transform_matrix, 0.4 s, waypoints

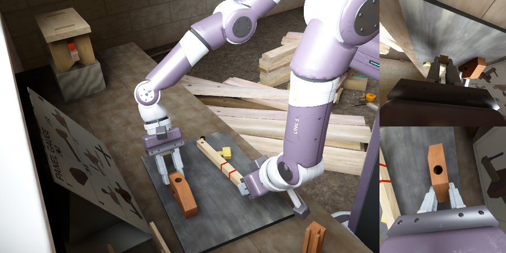R 594 -90 54, -2 47 -88, 100 5 1, 31. L 449 45 75, 11 -63 -77, 99 15 2, 19. Base. Camera 742 563 676, -25 -78 -58, -93 36 -9
right matrix: -0.045 0.999 -0.018 0.594 0.882 0.048 0.469 -0.090 0.469 0.006 -0.883 0.054; gripper: 0.031
left matrix: -0.104 0.989 0.107 0.449 0.762 0.148 -0.630 0.045 -0.639 0.016 -0.769 0.075; gripper: 0.019
base: 0.000 0.000 0.000

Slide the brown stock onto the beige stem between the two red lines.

right matrix: 0.053 0.998 0.036 0.574 0.878 -0.063 0.474 -0.087 0.476 0.006 -0.880 0.064; gripper: 0.000
left matrix: -0.374 0.871 0.318 0.357 0.671 0.491 -0.556 0.115 -0.641 0.005 -0.768 0.070; gripper: 0.000
